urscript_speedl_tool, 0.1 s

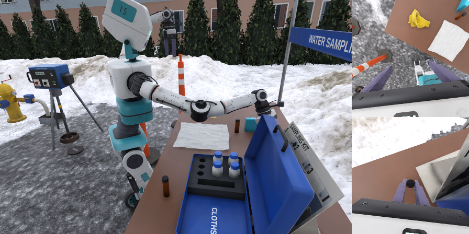R 462 569 859, 32 90 -30, -69 0 -73, 27. L -48 202 1528, 0 100 0, 39 0 -92, 128. Base. Camera 667, -2 42 91, 100 5 0

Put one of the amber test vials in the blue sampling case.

speedl(in_tool([-0.008, -0.002, -0.120, 0.00, 0.00, 0.00]), a=5) # right
rq_move(209) # right
speedl(in_tool([0.000, 0.000, 0.000, 0.00, 0.00, 0.00]), a=5) # left
rq_move(0) # left
set_base([0.000, 0.000, 0.00])
